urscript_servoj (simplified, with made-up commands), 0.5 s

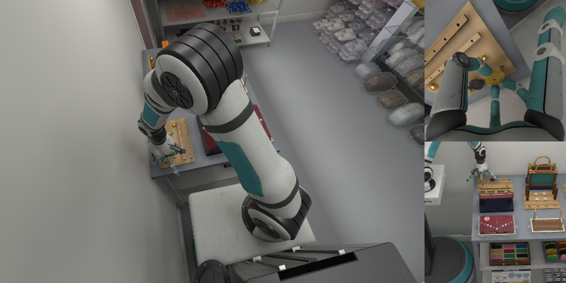R joints -41 32 118 0 30 -51, 407 299 57, 0 0 -100, -2 100 0, 30, tips 0 -23 133, 106 -35 135, 13 19 133, -14 19 132, -109 -35 133. Torso joints 755. Base. Head -12 60. Camera 7 176 824, 49 -10 -87, -21 -98 0
servoj([-0.7092, 0.5604, 2.0596, -0.0023, 0.5189, -0.8839])
rq_move(206)
set_thumb([0.000, -0.023, 0.133])
set_index([0.106, -0.035, 0.135])
set_middle([0.013, 0.019, 0.133])
set_ring([-0.014, 0.019, 0.132])
set_little([-0.109, -0.035, 0.133])
set_torso([0.755])
set_base([0.000, 0.000, 0.0000])
set_head([-0.2066, 1.0477])

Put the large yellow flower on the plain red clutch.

servoj([-0.4926, 0.3618, 2.1140, 0.0043, 0.6625, -1.0968])
rq_move(208)
set_thumb([0.000, -0.022, 0.132])
set_index([0.111, -0.036, 0.130])
set_middle([0.013, 0.018, 0.132])
set_little([-0.108, -0.035, 0.133])
set_base([0.000, 0.000, 0.0002])
